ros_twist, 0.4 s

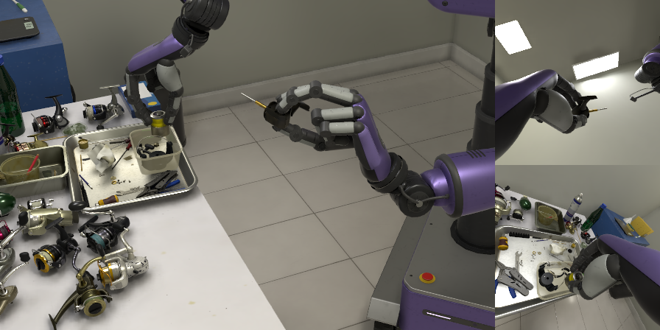R 591 -809 114, 1 0 -100, 6 -100 0, 31, tips 25 52 217, 41 103 218, 11 115 219, -18 76 98, -39 74 89. L 779 -372 294, 39 -91 15, 4 -15 -99, 26, tips 26 -55 217, 41 -107 219, 11 -106 219, -17 -76 98, -40 -73 89. Camera 2104 154 1063, -77 -36 -53, -40 91 -4

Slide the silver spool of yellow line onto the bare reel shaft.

right_twist: {linear: {x: -0.001, y: 0.001, z: 0.059}, angular: {x: 0.00, y: 0.00, z: 0.00}}
right_gripper: {position: 0.015}
right_thumb: {thumb_x: 0.001, thumb_y: 0.004, thumb_z: -0.001}
right_index: {index_x: 0.000, index_y: -0.002, index_z: 0.000}
right_middle: {middle_x: 0.000, middle_y: 0.000, middle_z: 0.000}
right_ring: {ring_x: 0.000, ring_y: 0.000, ring_z: 0.000}
right_little: {little_x: 0.000, little_y: 0.000, little_z: 0.000}
left_twist: {linear: {x: 0.000, y: 0.000, z: 0.000}, angular: {x: 0.00, y: 0.00, z: 0.00}}
left_gripper: {position: 0.011}
left_thumb: {thumb_x: 0.000, thumb_y: 0.000, thumb_z: 0.000}
left_index: {index_x: 0.000, index_y: 0.000, index_z: 0.000}
left_middle: {middle_x: 0.000, middle_y: 0.000, middle_z: 0.000}
left_ring: {ring_x: 0.000, ring_y: 0.000, ring_z: 0.000}
left_little: {little_x: 0.000, little_y: 0.000, little_z: 0.000}
